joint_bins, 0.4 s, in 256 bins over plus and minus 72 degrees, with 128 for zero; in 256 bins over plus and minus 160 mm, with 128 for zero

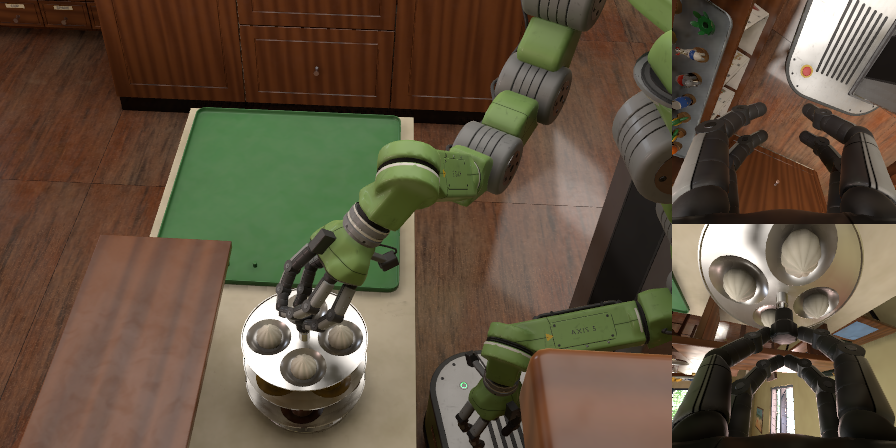R joints -49 24 42 61 121 115 79, 557 223 1032, 60 15 -78, -25 97 0, 24, tips 19 -19 147, 18 21 147, -18 5 146, -18 -6 146. L joints -4 -33 0 107 26 -89 50, 213 188 594, 0 0 -100, -94 -34 0, 39, tips 18 27 147, 18 -27 147, -18 -27 147, -18 27 147. Torso joints 678. Base. Camera 585 918 1889, -8 -70 -71, -99 11 1

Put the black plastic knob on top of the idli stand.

128 126 129 129 128 129 127 18 128 128 128 128 128 128 128 128 128 128 128 128 128 128 128 128 128 128 128 79 128 128 128 128 128 128 128 128 128 128 128 128 128 128 128 128
